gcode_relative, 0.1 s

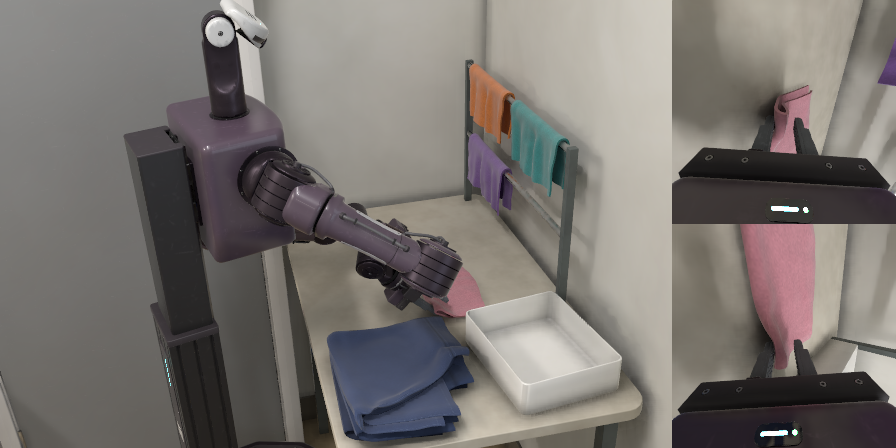R 451 -136 34, 70 -19 -69, 66 -18 73, 28. L 505 60 34, 71 -19 -68, 66 -18 73, 28. Base. Camera -344 -1450 1081, 34 81 -47, 91 -42 -7

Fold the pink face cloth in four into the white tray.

T1 G91 G1 X-1.2 Y0.4 Z0.1
T2 G91 G1 X-1.3 Y0.4 Z0.1
